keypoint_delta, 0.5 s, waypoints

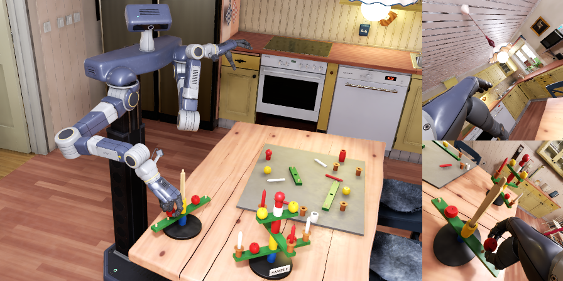R -104 945 1260, 3 100 6, 90 0 -43, 25, tips 14 27 124, 24 67 125, 6 67 125, -10 43 56, -22 42 51. L 166 584 1947, 68 64 35, -58 77 -28, 96, tips 15 12 123, 21 -106 124, 4 -106 125, -13 -107 122, -28 -104 102. Base. Camera 1063, 2 46 89, 100 -4 0

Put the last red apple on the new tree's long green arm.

R491512506514501491487501504t503520494i498488497m500492497r500500500l501499501 L500500500 B500500500
